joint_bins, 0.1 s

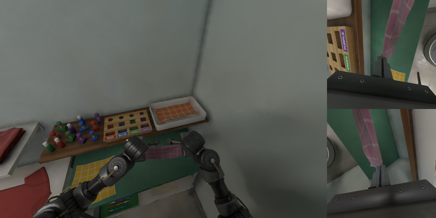R joints 14 1 -23 114 -19 -98 125, 521 -103 1038, 50 6 -87, 86 10 50, 2. L joints 23 15 -49 118 10 -104 -43, 496 116 1039, 50 6 -87, -86 -10 -50, 3. Torso joints 940. Base. Head 0 41. Camera 134 0 1643, 75 0 -66, 0 -100 0

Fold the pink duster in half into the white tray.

128 128 128 128 128 128 128 10 128 128 128 128 128 128 128 9 128 128 128 128 128 128
